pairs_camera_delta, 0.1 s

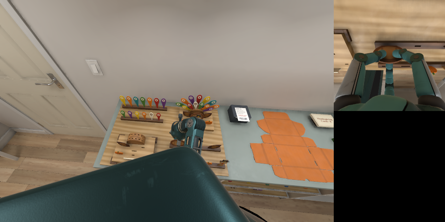R 68 172 797, 0 62 79, 82 45 -35, 18, tips 0 -17 152, 15 9 152, -15 9 153. Base. Head 73 54. Camera 849, 0 -59 -80

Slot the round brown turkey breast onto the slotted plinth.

position x=+0 y=+1 z=+1 grip=-7 thumb thumb_x=+0 thumb_y=+4 thumb_z=+0 index index_x=-4 index_y=-2 index_z=+0 middle middle_x=+4 middle_y=-3 middle_z=+0 | base forward=+0 left=+0 turn_left=+0.0
